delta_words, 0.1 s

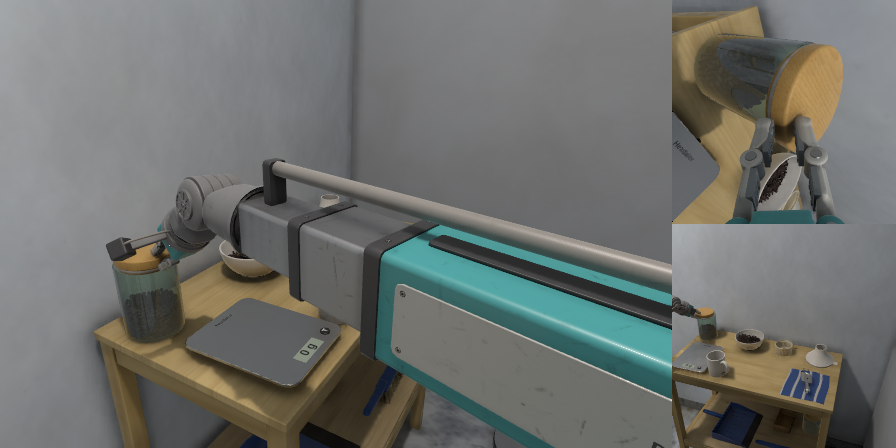R -273 297 602, -60 64 48, -50 -77 40, 15. Camera 458, 0 37 93, 100 -1 0

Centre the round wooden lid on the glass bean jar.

R left 6 down 1 away 5 tipaway 0 close 1
